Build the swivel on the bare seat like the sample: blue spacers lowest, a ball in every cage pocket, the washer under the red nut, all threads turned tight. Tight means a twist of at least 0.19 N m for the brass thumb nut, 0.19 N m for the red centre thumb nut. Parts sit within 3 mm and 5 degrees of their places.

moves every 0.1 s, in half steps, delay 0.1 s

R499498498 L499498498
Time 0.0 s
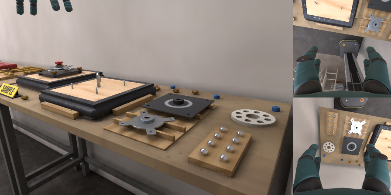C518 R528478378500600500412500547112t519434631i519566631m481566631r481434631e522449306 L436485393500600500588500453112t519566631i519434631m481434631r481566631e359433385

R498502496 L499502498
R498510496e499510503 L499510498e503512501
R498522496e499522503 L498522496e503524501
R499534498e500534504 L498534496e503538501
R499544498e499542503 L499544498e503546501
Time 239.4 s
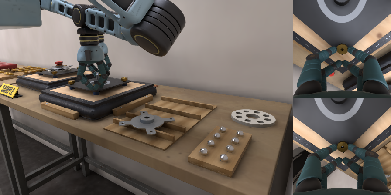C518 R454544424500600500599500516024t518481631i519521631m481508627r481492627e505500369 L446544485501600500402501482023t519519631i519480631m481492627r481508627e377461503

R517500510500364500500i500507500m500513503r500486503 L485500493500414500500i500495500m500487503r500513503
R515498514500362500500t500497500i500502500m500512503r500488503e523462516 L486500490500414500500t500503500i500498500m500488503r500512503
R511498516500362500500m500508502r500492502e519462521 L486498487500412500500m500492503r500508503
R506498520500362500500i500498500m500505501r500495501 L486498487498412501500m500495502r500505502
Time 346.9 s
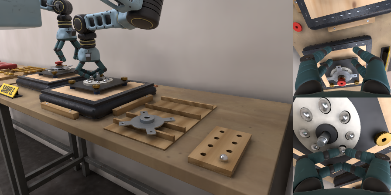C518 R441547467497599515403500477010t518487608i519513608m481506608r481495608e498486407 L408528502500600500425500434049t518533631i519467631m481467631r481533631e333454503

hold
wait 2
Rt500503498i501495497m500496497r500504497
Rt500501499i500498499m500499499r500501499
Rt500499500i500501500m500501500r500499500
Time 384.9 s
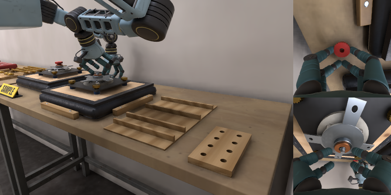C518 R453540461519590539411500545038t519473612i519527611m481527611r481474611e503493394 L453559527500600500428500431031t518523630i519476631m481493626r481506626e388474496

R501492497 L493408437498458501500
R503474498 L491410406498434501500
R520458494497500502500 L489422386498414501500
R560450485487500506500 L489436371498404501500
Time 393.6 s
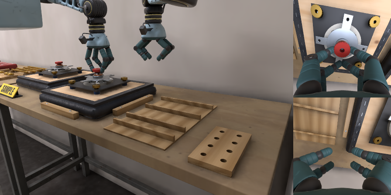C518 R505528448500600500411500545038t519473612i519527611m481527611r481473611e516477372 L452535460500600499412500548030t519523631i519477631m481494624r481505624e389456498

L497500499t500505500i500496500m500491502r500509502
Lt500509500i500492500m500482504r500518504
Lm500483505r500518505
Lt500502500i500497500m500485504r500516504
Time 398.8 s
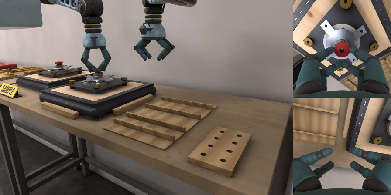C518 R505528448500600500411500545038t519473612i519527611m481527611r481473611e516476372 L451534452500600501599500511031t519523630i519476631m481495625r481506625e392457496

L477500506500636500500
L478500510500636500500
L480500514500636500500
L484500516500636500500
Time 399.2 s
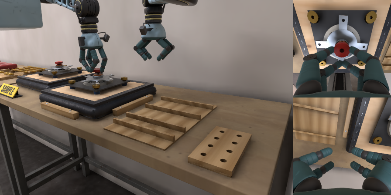C518 R505528448500600500411500545038t519473612i519527611m481527611r481473611e517476372 L447534453501600501573500431031t519523630i519476631m481495625r481506625e389456498

L489500520500636500500
L492500520500636500500
L498500521500636500500e491494504
L502500520501636502500t499479493i501534485r500488494e498494501
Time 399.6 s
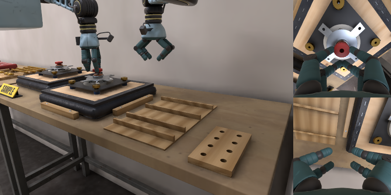C518 R505528448500600500411500545038t519473612i519527611m481527611r481473611e517476372 L446534456501600500495500400031t519522630i519476631m481495625r481506625e386456499

Re498506504 L506500520501636502500e502494499
L510500518500636500500
L515500514500636500500
L517500510500636500500
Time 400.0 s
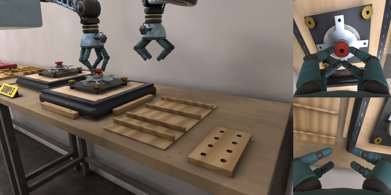C518 R505528448500600500411500545038t519473612i519527611m481527611r481473611e516476372 L447535459500600500421500439031t519522630i519476631m481495625r481506625e386455499

L518500505502636499500
L518500502502628499500
L513500501502588499500
L506500501500544500500
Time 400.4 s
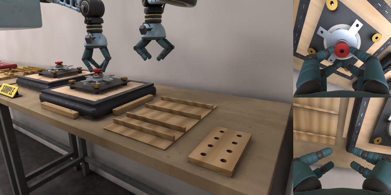C518 R505528448500600500411500545038t519473612i519527611m481527611r481473611e516477372 L451535460500600500402500519031t519523630i519476631m481495625r481506625e388456498

hold
hold
hold
L498500504502482499500t500484495i501526490m500509496r500491496
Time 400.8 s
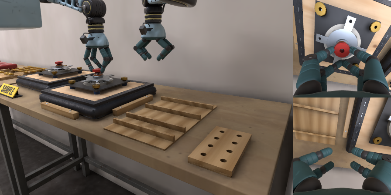C518 R505528448500600500411500545038t519473612i519527611m481527611r481473611e516477372 L452535460500600499407500538031t519523631i519476631m481495625r481506625e389456498

L495500506502462499500t500494499i500509498m500503499r500497499
L489500505500424500500t500501500i500499500m500499500r500501500
L483500504500392500500t500503500i500497500m500497500r500503500e487490506
L478500500500370500500t500504500i500495500m500495500r500505500
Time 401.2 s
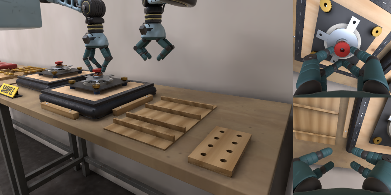C518 R505528448500600500411500545038t519473612i519527611m481527611r481473611e516477372 L451534461500600500401500517033t519524631i519475631m481494626r481507626e388456498

L477498494500364500500t500508500i500492500m500483503r500516503
L478498486500362500500t500508500i500496500m500481504r500518504
L481500484500364500500t500505500m500483504r500517504
L485500481500364500500t500499500m500489503r500511503
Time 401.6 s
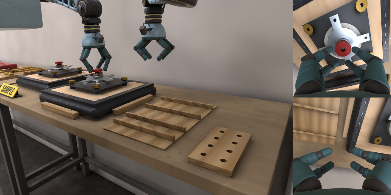C518 R505528448500600500411500545038t519473612i519527611m481527611r481473611e516477372 L447534460500600500421500438046t519532631i519470631m481482628r481518628e386455499

L489500481500364500500m500494502r500507502
L494500477500364500500m500496501
L498498477500364500500
L502498479500364500500e514502493
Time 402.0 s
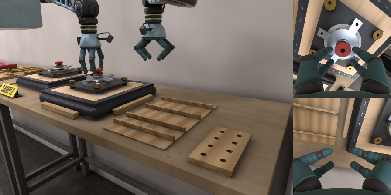C518 R505528448500600500411500545038t519473612i519527611m481527611r481473611e516477372 L446535457500600500495500400045t519531631i519469631m481471631r481529631e387456499

L506498481500364500500e518498490
L510500483501364497500e518502490
L514500485501364497500
L516500489499364498500
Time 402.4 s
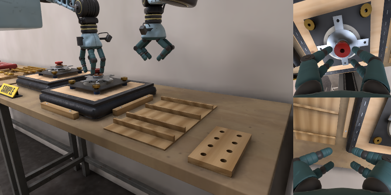C518 R505528448500600500411500545038t519473612i519527611m481527611r481473611e516477372 L447535453500600500573500431045t519531631i519469631m481470631r481530631e389456497

L517500493500364500500
L519498499500364500500
L519498504500364500500
L517498507499364498500
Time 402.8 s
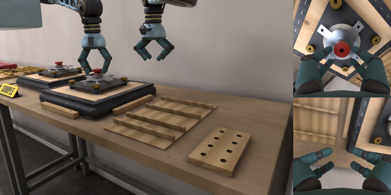C518 R505528448500600500411500545038t519473612i519527611m481527611r481473611e516477372 L451535452500600501599500511045t519531631i519469631m481470631r481530631e392458496

L514500513499364498500e503504498
L511500516499364498500e502500499
L508500519500364500500
L504498519500364500500
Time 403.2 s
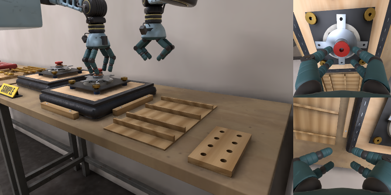C518 R505528448500600500411500545038t519473612i519527611m481527611r481473611e516476372 L454535454500600500557500582045t519531631i519469631m481470631r481530631e393458495

L499498520500364500500
L495498521502364499500
L491500518502372499500
L492500513499412498500
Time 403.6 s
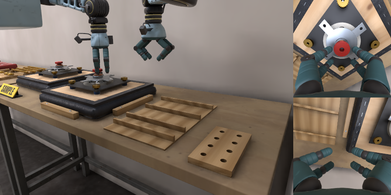C518 R505528448500600500411500545038t519473612i519527611m481527611r481473611e516476372 L455535458500600500474500597045t519531631i519469631m481470631r481530631e392459496

L495498506499456498500
hold
hold
hold
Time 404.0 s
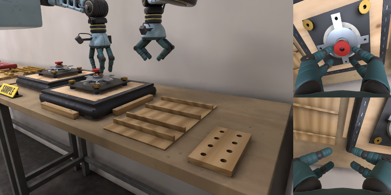C518 R505528448500600500411500545038t519473612i519527611m481527611r481473611e516476372 L454534459501600500439500579045t519531631i519469631m481470631r481530631e390459497

L497500495500516500500t500494500i500506500m500506500r500494500
L499500491500538500500t500488500i500512500m500512500r500488500
L500500486500574500500t500488500i500512500m500512500r500488500
L502500482500606500500t500498499i500503499m500503499r500496499
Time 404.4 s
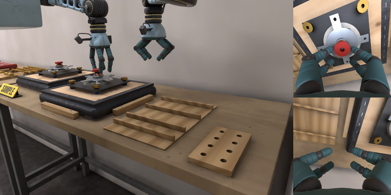C518 R505528448500600500411500545038t519473612i519527611m481527611r481473611e516476372 L454535459500600500446500584036t519526631i519474631m481474631r481526631e391459497

L500500478500628500500t500491496i500514495m500511495r500489495
L496500476500634500500t500483493i500527489m500521490r500479490e513494494
L491500477500636500500t500479492i500531486m500526487r500475487
L488498479500636500500m500518491r500482491
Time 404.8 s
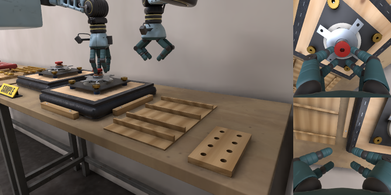C518 R505528448500600500411500545038t519473612i519527611m481527611r481473611e516476372 L455535455500600500517500599032t519525630i519476631m481487628r481513628e393459496

L483498483500636500500t500477492i500532486m500512494r500488494
L481498486500636500500
L479498490500636500500
L477498494500636500500
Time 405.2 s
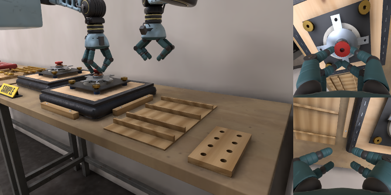C518 R505528448500600500411500545038t519473612i519527611m481527611r481473611e516476372 L452535452500600500591500542031t519523630i519476631m481494625r481505625e393458496

L474498498500636500500
L475498503500636500500
L477498509500636500500
L479498512500636500500e486486507
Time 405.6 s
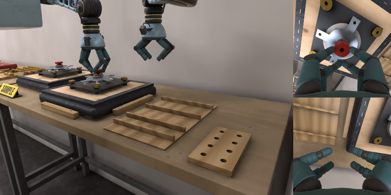C518 R505528448500600500411500545038t519473612i519527611m481527611r481473611e516476372 L449535452500600500595500468031t519523630i519476631m481494625r481505625e391458497

L483498514500636500500
L485498517500636500500
L492498520500636500500
L495498521500636500500
